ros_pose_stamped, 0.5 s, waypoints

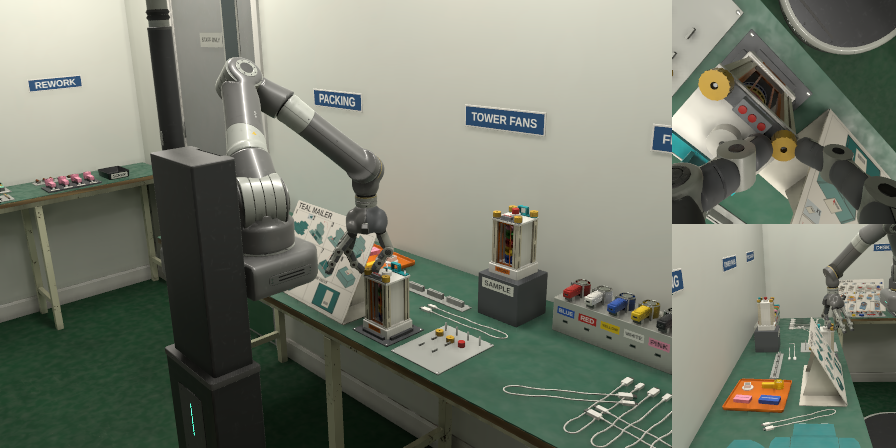R 428 57 197, 0 0 -100, -68 73 0, 16, tips 0 -21 175, 30 104 172, 0 18 177, -30 107 170. Base. Camera -709 -1259 881, 59 75 -31, 78 -63 -4
pose: {position: {x: 0.4276, y: 0.0569, z: 0.1968}, orientation: {x: -0.368, y: 0.930, z: 0.000, w: 0.000}}
gripper: {position: 0.0164}
thumb: {thumb_x: 0.0000, thumb_y: -0.0213, thumb_z: 0.1752}
index: {index_x: 0.0303, index_y: 0.1042, index_z: 0.1719}
middle: {middle_x: 0.0000, middle_y: 0.0185, middle_z: 0.1775}
ring: {ring_x: -0.0303, ring_y: 0.1074, ring_z: 0.1705}
base: {forward: 0.0000, left: 0.0000, turn_left: 0.000}

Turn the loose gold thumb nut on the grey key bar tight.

pose: {position: {x: 0.4273, y: 0.0562, z: 0.1967}, orientation: {x: -0.458, y: 0.889, z: -0.001, w: 0.000}}
gripper: {position: 0.0201}
thumb: {thumb_x: 0.0000, thumb_y: -0.0235, thumb_z: 0.1753}
index: {index_x: 0.0303, index_y: 0.1039, index_z: 0.1720}
middle: {middle_x: 0.0000, middle_y: 0.0209, middle_z: 0.1778}
ring: {ring_x: -0.0303, ring_y: 0.1069, ring_z: 0.1702}
base: {forward: -0.0002, left: 0.0000, turn_left: 0.000}
